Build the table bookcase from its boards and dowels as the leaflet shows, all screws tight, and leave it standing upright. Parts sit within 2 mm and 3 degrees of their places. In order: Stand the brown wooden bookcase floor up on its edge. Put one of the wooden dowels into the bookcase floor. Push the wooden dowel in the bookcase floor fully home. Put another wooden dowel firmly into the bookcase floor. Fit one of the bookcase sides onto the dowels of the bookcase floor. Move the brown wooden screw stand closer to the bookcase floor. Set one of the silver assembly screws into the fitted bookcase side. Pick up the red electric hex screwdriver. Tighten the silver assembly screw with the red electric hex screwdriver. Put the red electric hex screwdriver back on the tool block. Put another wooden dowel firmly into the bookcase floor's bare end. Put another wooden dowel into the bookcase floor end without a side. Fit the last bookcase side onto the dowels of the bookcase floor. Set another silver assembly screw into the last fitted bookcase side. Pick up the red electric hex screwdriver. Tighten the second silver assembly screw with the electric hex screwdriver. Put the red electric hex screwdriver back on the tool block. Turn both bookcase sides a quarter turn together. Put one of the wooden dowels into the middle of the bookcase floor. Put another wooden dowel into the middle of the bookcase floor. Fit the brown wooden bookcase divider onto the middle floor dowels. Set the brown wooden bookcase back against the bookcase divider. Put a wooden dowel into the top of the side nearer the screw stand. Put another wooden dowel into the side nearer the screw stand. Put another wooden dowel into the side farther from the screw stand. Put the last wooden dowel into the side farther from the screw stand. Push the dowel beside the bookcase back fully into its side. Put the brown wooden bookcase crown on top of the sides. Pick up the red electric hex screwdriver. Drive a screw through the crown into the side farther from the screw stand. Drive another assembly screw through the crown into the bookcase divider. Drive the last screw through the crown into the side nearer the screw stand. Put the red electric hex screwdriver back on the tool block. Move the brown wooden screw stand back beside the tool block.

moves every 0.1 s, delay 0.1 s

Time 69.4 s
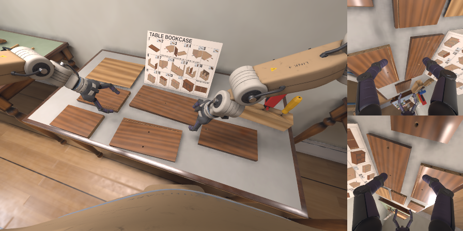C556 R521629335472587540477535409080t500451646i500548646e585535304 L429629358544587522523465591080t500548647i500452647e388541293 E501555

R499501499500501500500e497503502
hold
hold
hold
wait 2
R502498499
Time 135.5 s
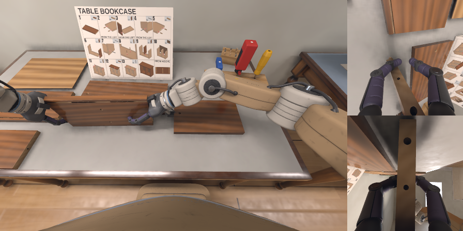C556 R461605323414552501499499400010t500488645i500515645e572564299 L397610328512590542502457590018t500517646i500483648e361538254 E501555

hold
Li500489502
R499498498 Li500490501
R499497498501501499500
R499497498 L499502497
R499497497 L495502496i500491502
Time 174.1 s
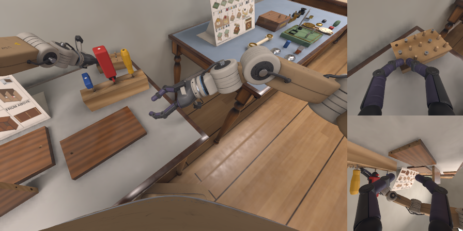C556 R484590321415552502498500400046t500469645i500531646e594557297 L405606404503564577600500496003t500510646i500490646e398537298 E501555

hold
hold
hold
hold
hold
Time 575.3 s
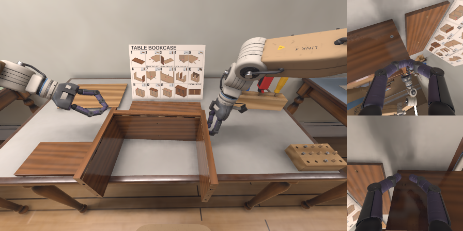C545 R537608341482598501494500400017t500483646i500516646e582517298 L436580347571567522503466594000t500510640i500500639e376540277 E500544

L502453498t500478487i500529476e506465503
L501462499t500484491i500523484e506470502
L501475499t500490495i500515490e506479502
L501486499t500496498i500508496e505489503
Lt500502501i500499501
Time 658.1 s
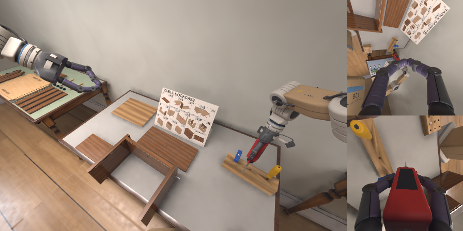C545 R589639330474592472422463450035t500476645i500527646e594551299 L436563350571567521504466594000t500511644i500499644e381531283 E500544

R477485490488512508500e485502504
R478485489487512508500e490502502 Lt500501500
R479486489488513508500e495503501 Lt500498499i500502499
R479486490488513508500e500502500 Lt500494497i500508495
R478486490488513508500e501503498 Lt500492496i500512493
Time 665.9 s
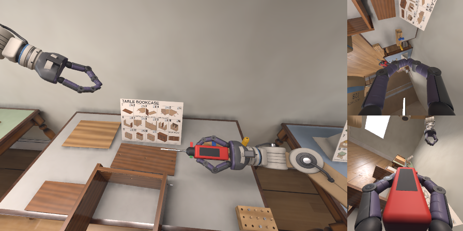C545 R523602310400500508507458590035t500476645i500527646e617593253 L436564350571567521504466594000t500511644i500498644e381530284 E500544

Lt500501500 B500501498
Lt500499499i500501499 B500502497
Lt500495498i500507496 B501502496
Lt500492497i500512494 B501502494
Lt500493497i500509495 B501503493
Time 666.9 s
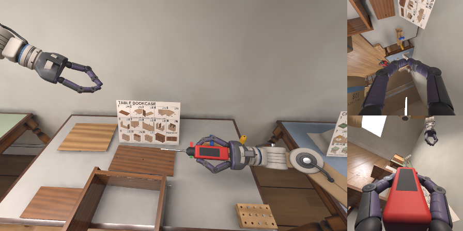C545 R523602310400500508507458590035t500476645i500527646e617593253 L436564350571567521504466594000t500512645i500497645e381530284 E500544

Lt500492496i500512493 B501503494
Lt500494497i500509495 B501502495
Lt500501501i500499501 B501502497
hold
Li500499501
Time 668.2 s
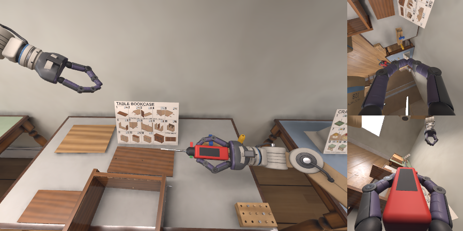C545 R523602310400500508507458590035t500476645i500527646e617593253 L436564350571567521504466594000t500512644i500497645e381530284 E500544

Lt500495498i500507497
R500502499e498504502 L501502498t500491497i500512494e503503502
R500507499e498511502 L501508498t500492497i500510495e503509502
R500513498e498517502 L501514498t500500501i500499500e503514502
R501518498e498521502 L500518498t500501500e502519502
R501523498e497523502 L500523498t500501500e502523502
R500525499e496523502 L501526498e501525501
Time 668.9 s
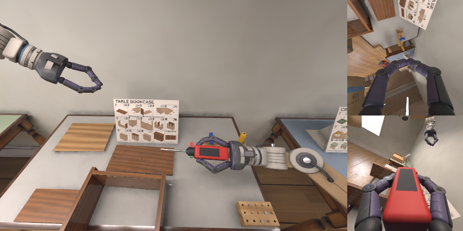C545 R523603310400500507507458590035t500476645i500527646e616595253 L435564350571567521504466594000t500512645i500497645e381532284 E500544

R500522499e497522502 L501523498t500495498i500507497e501522501
R500519498e498521502 L500520498t500492496i500512494e502520502
R500518498e499520502 L501518498t500492497e502520502
R500517499e499520503 L501518498t500498500i500503499e502519502
R501519499e499521503 L501520498t500501501i500499501e502520502
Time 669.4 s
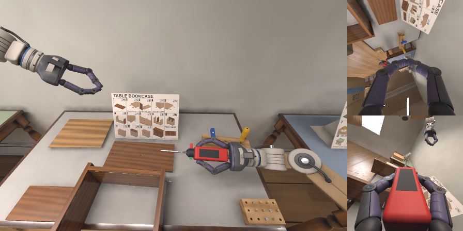C545 R523604310400500507507458590035t500476645i500527646e616595253 L436565350571567521504466594000t500511644i500498644e381533283 E500544

R501520499e499521502 L501520498t500501500e502521502
R500518499e499521502 L501518498e503520503
R500518499e499522502 L500518498t500498499i500503498e503520502
R500521499e498523502 L500521498t500493497i500509495e502522502
R500520498e498522502 L501521498t500492497i500511494e502521502
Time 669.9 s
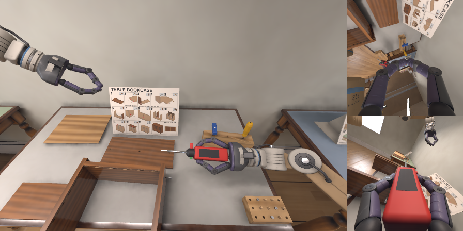C545 R523604310400500508507458590035t500476645i500527646e615596253 L435565350571567522504466594000t500512645i500498645e380533283 E500544

R500518498e499521502 L501519498t500495498i500507497e502520502
R500518499e499521502 L501519498t500501501i500499501e502520502
R501520499e499522502 L501521498e502521502
R501520499e499522502 L501520498t500501500e502521502
R500519499e499522502 L500519498t500498499i500503499e502521503
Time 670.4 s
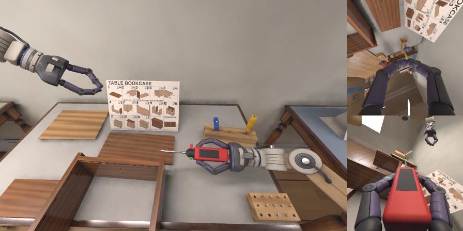C545 R523604310400500508507458590035t500476645i500527646e615596252 L436565350571567521504466594000t500512645i500497645e380533283 E500544

R500515499e499521502 L500516498t500494497i500509495e503519503
R500510499e499518502 L501511498t500492496i500512493e503514503
R500504498e499511502 L501505498t500495498i500507496e503507502
Lt500501501i500499501
Li500498501
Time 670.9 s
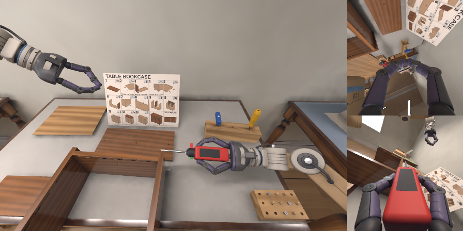C545 R523602309400500507507458591035t500476645i500527646e615595252 L436563349571567522504466594000t500511644i500498644e380531283 E500544

Lt500501500
Lt500498498i500503498
Lt500493497i500510495
R501500499 Lt500492497i500512494
R504505499e504495503 Lt500496499i500506497
R510514499499500499500e511489505 Lt500501501i500499501
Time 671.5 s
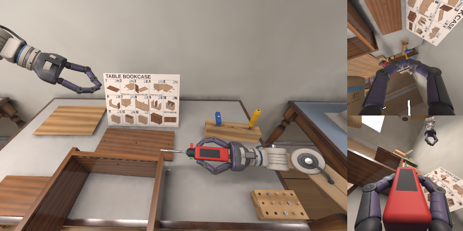C545 R523603309400500507507458590035t500476645i500527646e616595252 L436564349571567521504466594000t500511644i500499644e380531283 E500544

R519524499498500499500e517483505
R530532498498501498500e520478504 Lt500501500
R540535497499503496500e522475502 Lt500498499i500503498
R545534495501503494500e520476500 Lt500493497i500509495
R545529493502503494500e517479499 Lt500492496i500512493
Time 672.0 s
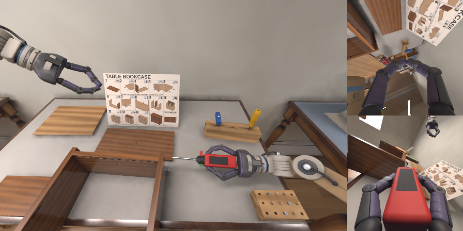C545 R537618309401504510507460591035t500476645i500527646e626583252 L436564349571567521504466594000t500512645i500498645e380531283 E500544

R534519494501502495500e511485499 Lt500496498i500506497
R517508496e505492501 Lt500501501i500499501
Lt500501501
R500498499 Lt500501500
Lt500499499i500502499
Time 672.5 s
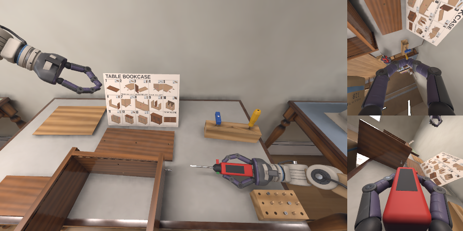C545 R549626307401509512507458591035t500476645i500527646e629579252 L435564349571567521504466594000t500512645i500497645e380531283 E500544

Lt500494497i500508495
Lt500491496i500512493
Lt500494498i500508496
R499498499 Lt500501501i500499501
hold
Lt500501500
Lt500499499i500502499
Lt500494497i500508496
R499499500 Lt500491497i500512494
R493501502 Lt500494498i500508496
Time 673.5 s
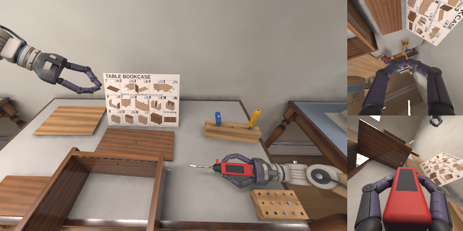C545 R549626307401509512507458591035t500476645i500527646e629579252 L435564349571567521504466594000t500511644i500498644e380531283 E500544

R481507505e490508511 Lt500501500i500499500
R470511508e485510517
R471510508e486509517 Lt500501500i500499500
R483505504e492504510 Li500501500
R495500500500501499500 Lt500495498i500507497
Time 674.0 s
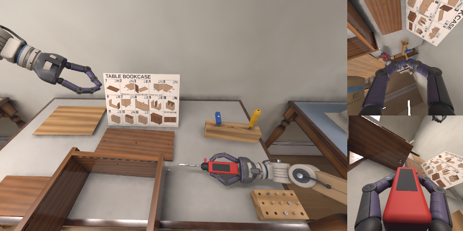C545 R538631311401509512507458591035t500476645i500527646e624583258 L436564349571567521504466594000t500512644i500497645e381531283 E500544

Lt500492497i500512494
Li500510495
Lt500500501i500499500
Lt500501501i500499501
L498499496t500501500
R500499499497500500500 L489499490i500501500
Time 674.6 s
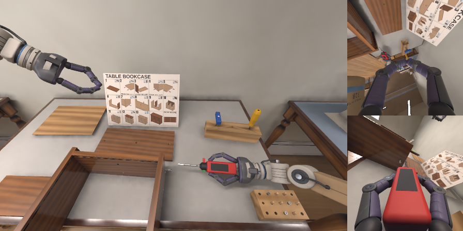C545 R538631311401510513507458591035t500476645i500527646e624583258 L435564349571567521504466594000t500512645i500497645e380531282 E500544

R500498499494500500500t500539478i500444462 L478502483500501500500t500495497i500507496e486497485
R500498498492500500500 L466507476t500491496i500512493e479495475
R500498498489500500500 L458513472t500492497i500510494e476497469
R499499498488500501500 L457519470500501500500t500500501i500500501e478499468
R499499498488500501500 L460525471t500501501i500499501e482500470
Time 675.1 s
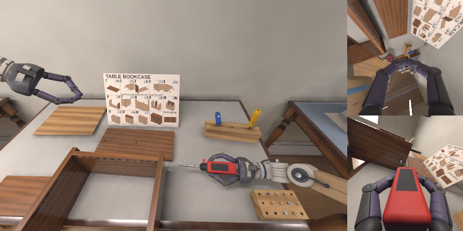C545 R538631311401511511508474596035t500476645i500527646e624583259 L417569337571567521505465594000t500511644i500498644e369530268 E500544

R500499498488500501500 L464530474t500501500e486505475
R501499498489500501500 L466535476500501500500e491510482
R501500497489500500500 L470539479t500495498i500507496e493512487
R500501498488500500500 L474542482t500491497i500512494
R500502497488500501500 L477546483t500493497i500510494
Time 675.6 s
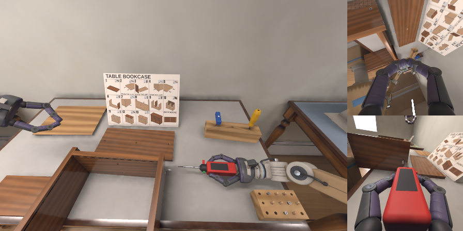C545 R538632310401512508508496600035t500476645i500527646e623584259 L400590326572566520506465594000t500511644i500498644e363536257 E500544

R501502498489500501500 L481547485t500501500i500500501
R501503497489500501500 L484548488500500500500i500499500
R500504498488500500500 L486550490t500501500
R500505498488500500500 L489553491i500501499
R501505498489500501500 L492551493500500501500t500495498i500507497
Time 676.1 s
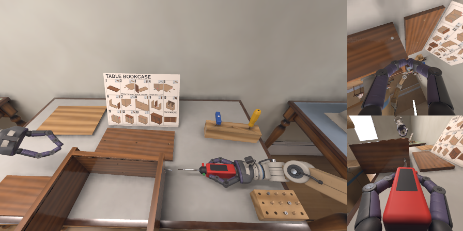C545 R538635309401512506508518598035t500476645i500527646e621585261 L391617320573566519506466594000t500512644i500497645e363545258 E500544

R501506498490500501500 L494546495t500491497i500512494
R500506499491500500500 L498539496t500492497i500510495
R499505499493500500500 L506529496t500500501i500500501
R497503499495500500500 L513517497t500502501i500499501
R495501499 L515506498t500501500
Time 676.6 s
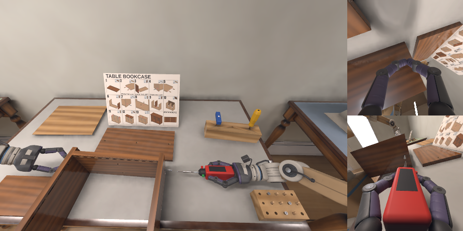C545 R537638309401511504508533594035t500476645i500527646e618587262 L392636318573566519507466594000t500512645i500497645e366554261 E500544

R494499499499500500500 L513500498i500501499
Lt500495497i500507496
Lt500491496i500512493
L501498499t500492497i500510495
Lt500500501i500500501
Lt500501501i500499501
Lt500501500i500499500
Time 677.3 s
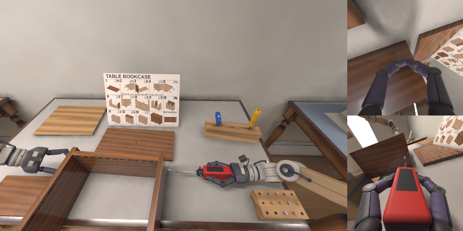C545 R535638309401511504508534594035t500476645i500527646e617588263 L395637318572566519506466594000t500512645i500497645e365554259 E500544

Li500501499
Lt500495498i500507496
Lt500492497i500512494
Li500510495
Lt500501500i500500501
Li500499501
hold
Li500501499
Lt500495498i500507496
Lt500491497i500512494
Lt500492497i500510495
Lt500500501i500499500
L504498499t500501500
L509498499501501500500t500501500i500499500
L510498499i500501500
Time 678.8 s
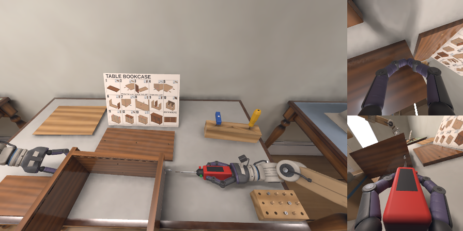C545 R535638309401511504508534594035t500476645i500527646e617588263 L397637318572566519507466594000t500512645i500497645e365554259 E500544

L507499499t500495498i500507497
L505499499t500492496i500512494
Lt500493497i500510495
Lt500500501i500500501
Lt500501501i500499501
hold
Lt500498499i500504498
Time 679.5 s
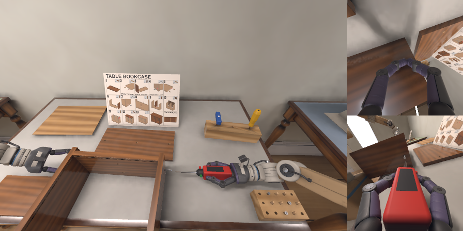C545 R535638309401511504508534594035t500476645i500527646e617588263 L398637318572566519507465594000t500511645i500497646e364554258 E500544

L502498499t500494497i500510494
Lt500493496i500512493
Lt500495497i500509495
R502499498500500502500 Lt500502501i500499501
R502499497501500504500 Lt500502501i500498501
R502499497501501505500
R501499498500501504500 Lt500499499i500503498
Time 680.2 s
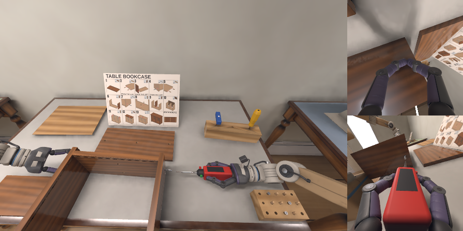C545 R536638308400507504507534594035t500476645i500527646e616589263 L398637317572566519507465594000t500511644i500497645e364554258 E500544

R501499498500500502500 Lt500494498i500510495
Lt500493497i500512494
R501498499 Li500510495
Lt500501500i500499500
Lt500502501i500498501
hold
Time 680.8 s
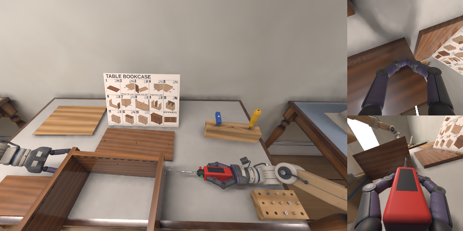C545 R536638308400504505506534594035t500476645i500527646e616589263 L398637318572566519507465594000t500511644i500497645e364554258 E500544

Lt500499500i500503499
Lt500495498i500510495
Lt500493497i500512494
Lt500494497i500509495
Lt500501500i500499500
R498498499 Lt500502501i500498501
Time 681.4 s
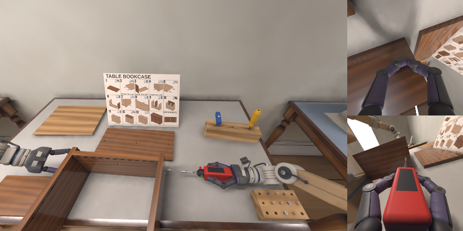C545 R536638308400505505506534594035t500476645i500527646e616589263 L398637318572566519507465593000t500511644i500498644e364554258 E500544

R494497500
R492497500500501500500 Lt500499500i500503499
R494498500 Lt500495498i500510495
R497498500 Lt500493497i500512494
Lt500494497i500509495
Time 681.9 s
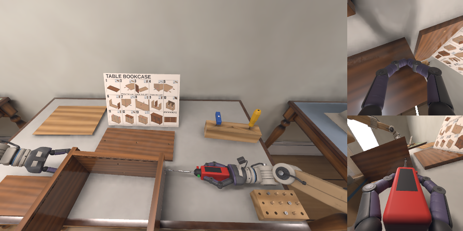C545 R533638309400504506507534594035t500476645i500527646e615591262 L398637318572566519507465593000t500511644i500499644e364554258 E500544

Lt500501501i500499501
Lt500502501i500498501
hold
Lt500499499i500504498
R499498499 Lt500494497i500510494
R496498499 Lt500493497i500511494
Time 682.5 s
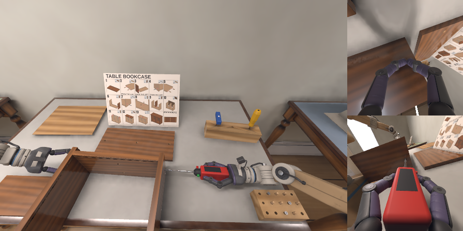C545 R533638309400504506507534594035t500476645i500527646e615591262 L398637318572566519507465594000t500511644i500497645e364554258 E500544

R494498499 Lt500494498i500509495
R494498499 Lt500502501i500499501
R493499500 Li500498501
R493499500 Li500498501
R493498499 Lt500499500i500503499
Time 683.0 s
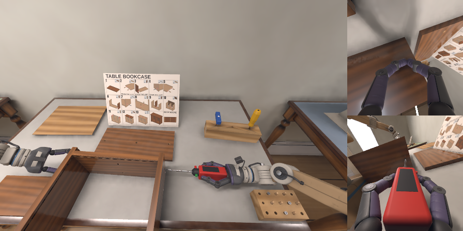C545 R530638309400504506507534594034t500476645i500527646e613591263 L398637318572567519507465594000t500511644i500496645e364554258 E500544

Lt500495498i500509495
R494498499 Lt500494498i500512494
R493498499 Lt500494498
Lt500494498i500511495
R493498499 Lt500493498
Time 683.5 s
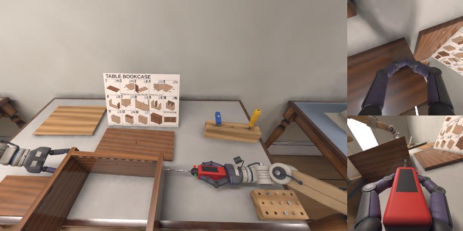C545 R529638309400504506507533594034t500476645i500527646e613592263 L398637318572567519507465594000t500510643i500498644e364554258 E500544

hold
R493498499 Li500512494
Li500511494
R493498499 Lt500494498
hold
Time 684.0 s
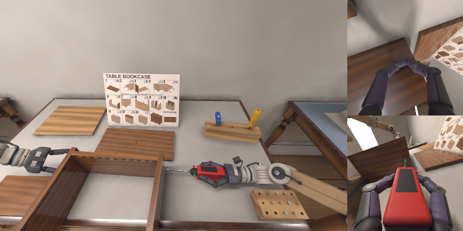C545 R529638309400504506507533594034t500476645i500527646e613592263 L398637318572567520507465594000t500510643i500498645e364554258 E500544

R493497499 Lt500495498
Li500510495
R493497499
Lt500496498i500509495
R493497499
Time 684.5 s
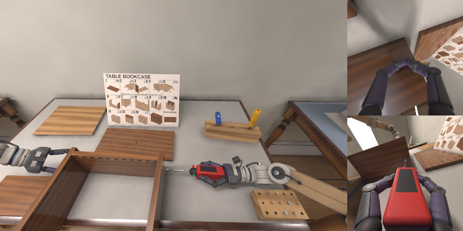C545 R528638309400504506507533594034t500476645i500527646e612592263 L398637318572567520507465594000t500510643i500498645e364554258 E500544

hold
R493498499 Lt500497498i500508495
R493498499
R493497499
Lt500497498i500507495
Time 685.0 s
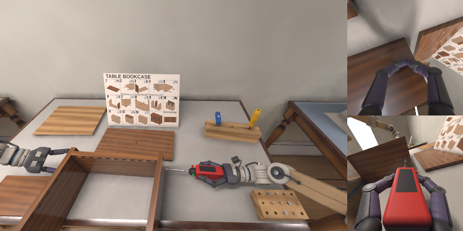C545 R527638309400505506507532594034t500476645i500527646e612592263 L398637318572567519507465594000t500510642i500498644e364554258 E500544

R494497499 Lt500498499i500507496
hold
R494497498 Lt500498499i500506497
R494497498498500501500
R495498499
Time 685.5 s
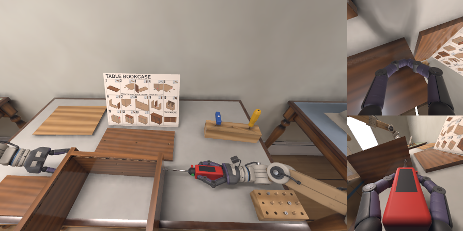C545 R527638309400505506507532594035t500476645i500527646e612592262 L398637318572567519507465594000t500510642i500498643e364554258 E500544

Lt500499499
Li500505497
hold
R495497499
R494497499
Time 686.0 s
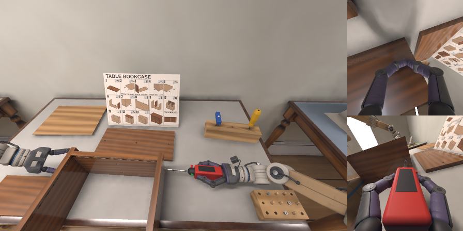C545 R526638309400505506507532594035t500476645i500527646e612592263 L398637317572567519507465594000t500511641i500498643e364554258 E500544

R494497498 Lt500499499
R493497498 Li500504497
hold
R493498499
Li500504498
